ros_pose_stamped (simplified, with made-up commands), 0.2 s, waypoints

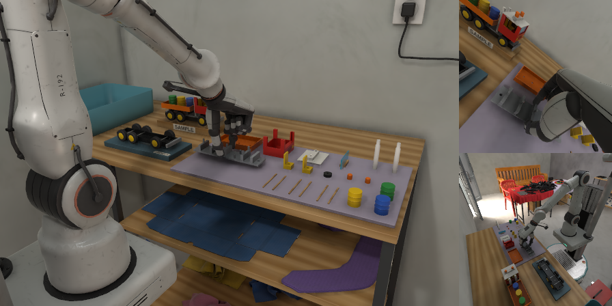R 563 17 49, 3 0 -100, 100 4 3, 25, tips 21 35 177, 22 98 178, 9 63 90, -14 59 81, -31 59 73. Base. Camera -258 -545 465, 76 51 -40, 55 -84 -3
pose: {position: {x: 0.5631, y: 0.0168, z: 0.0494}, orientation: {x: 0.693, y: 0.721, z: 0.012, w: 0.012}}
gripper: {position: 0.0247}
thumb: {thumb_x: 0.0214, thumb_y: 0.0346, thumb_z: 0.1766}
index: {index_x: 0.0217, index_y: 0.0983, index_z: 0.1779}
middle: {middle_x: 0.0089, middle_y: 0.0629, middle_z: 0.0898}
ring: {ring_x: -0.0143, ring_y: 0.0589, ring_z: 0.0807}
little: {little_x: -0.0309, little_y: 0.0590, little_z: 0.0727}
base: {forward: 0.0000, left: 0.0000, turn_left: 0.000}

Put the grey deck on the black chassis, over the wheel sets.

pose: {position: {x: 0.5611, y: 0.0354, z: 0.0778}, orientation: {x: 0.693, y: 0.721, z: 0.011, w: 0.012}}
gripper: {position: 0.0102}
thumb: {thumb_x: 0.0223, thumb_y: 0.0490, thumb_z: 0.1737}
index: {index_x: 0.0234, index_y: 0.0835, index_z: 0.1748}
middle: {middle_x: 0.0089, middle_y: 0.0639, middle_z: 0.0894}
ring: {ring_x: -0.0142, ring_y: 0.0604, ring_z: 0.0797}
little: {little_x: -0.0302, little_y: 0.0588, little_z: 0.0726}
base: {forward: 0.0000, left: -0.0002, turn_left: 0.000}
